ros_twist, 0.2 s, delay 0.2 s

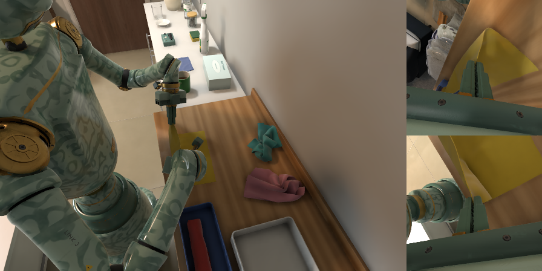R 365 -139 104, -13 48 -87, 91 -30 -30, 2. L 366 95 104, -12 -47 -87, 91 31 -29, 2. Base. Camera 371 -551 767, 12 63 -77, 98 -20 -1

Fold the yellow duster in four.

right_twist: {linear: {x: 0.081, y: -0.001, z: -0.057}, angular: {x: -0.13, y: 0.39, z: -0.24}}
right_gripper: {position: 0.003}
left_twist: {linear: {x: 0.076, y: 0.002, z: -0.052}, angular: {x: 0.17, y: 0.38, z: 0.22}}
left_gripper: {position: 0.001}
cmd_vel: {linear: {x: 0.000, y: 0.000}, angular: {z: 0.00}}
